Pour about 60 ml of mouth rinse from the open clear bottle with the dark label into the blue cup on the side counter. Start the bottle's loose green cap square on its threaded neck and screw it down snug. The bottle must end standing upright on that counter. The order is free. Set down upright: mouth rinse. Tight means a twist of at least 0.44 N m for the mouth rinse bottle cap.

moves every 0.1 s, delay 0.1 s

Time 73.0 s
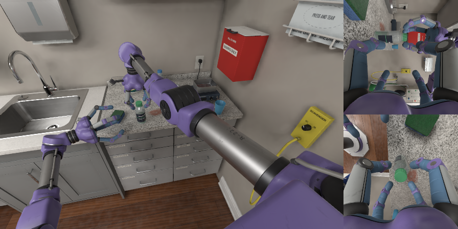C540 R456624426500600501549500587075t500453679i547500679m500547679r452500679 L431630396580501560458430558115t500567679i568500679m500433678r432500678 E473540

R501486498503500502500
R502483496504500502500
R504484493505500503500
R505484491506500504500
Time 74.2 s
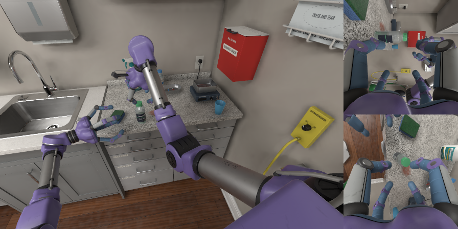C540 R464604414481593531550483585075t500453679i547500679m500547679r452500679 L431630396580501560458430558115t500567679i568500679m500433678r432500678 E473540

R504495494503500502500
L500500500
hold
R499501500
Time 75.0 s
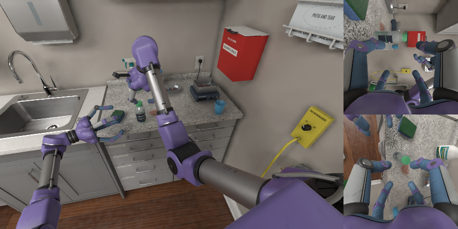C540 R466602412478591534551480584075t500453679i547500679m500547679r452500679 L431630396580501560458430558115t500567679i568500679m500433678r432500678 E473540

hold
hold
hold
hold
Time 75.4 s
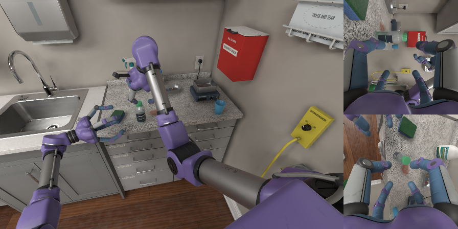C540 R466602412478591534551480584075t500453679i547500679m500547679r452500679 L431630396580501560458430558115t500567679i568500679m500433678r432500678 E473540

hold
hold
hold
hold
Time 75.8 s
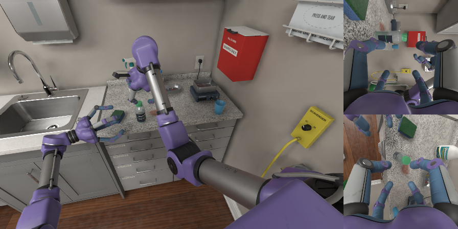C540 R466602412478591534550480584075t500453679i547500679m500547679r452500679 L431630396580501560458430558115t500567679i568500679m500433678r432500678 E473540

hold
hold
hold
hold
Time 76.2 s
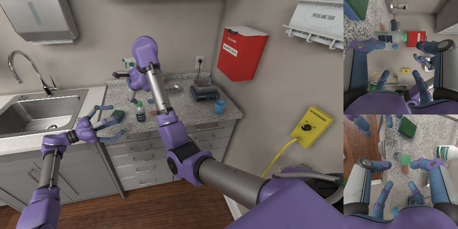C540 R466602412478591534550480584075t500453679i547500679m500547679r452500679 L431630396580501560458430558115t500567679i568500679m500433678r432500678 E473540

done
